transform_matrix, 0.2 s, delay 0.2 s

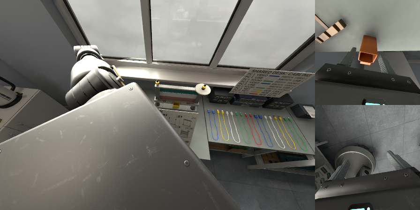R 59 -402 654, 0 0 -100, -71 -71 1, 110. L -6 683 816, -17 29 -94, -87 -49 0, 65. Base. Head 55 57. Camera 91 58 1610, 32 45 -83, 82 -58 0
right matrix: 0.707 -0.707 -0.004 0.059 -0.707 -0.707 -0.003 -0.402 -0.001 0.005 -1.000 0.654; gripper: 0.110
left matrix: 0.463 -0.870 -0.168 -0.006 -0.819 -0.493 0.295 0.683 -0.339 0.001 -0.941 0.816; gripper: 0.065
base: 0.000 0.000 0.000
head: 0.957 0.988

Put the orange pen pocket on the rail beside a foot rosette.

left gripper: 0.040
